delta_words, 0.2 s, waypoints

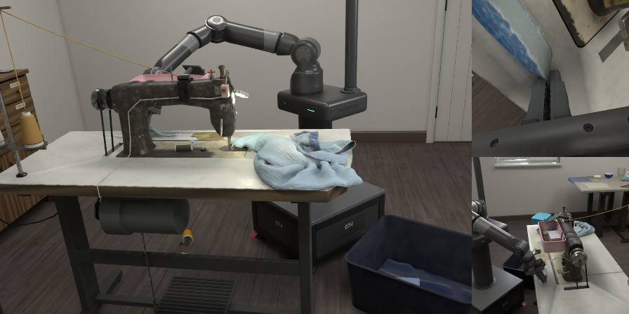R -419 535 1743, -22 86 -47, -46 -51 -73, 4. Camera 1321, -3 37 93, 100 8 0

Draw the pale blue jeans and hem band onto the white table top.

R up 1 tipaway 0 open 22
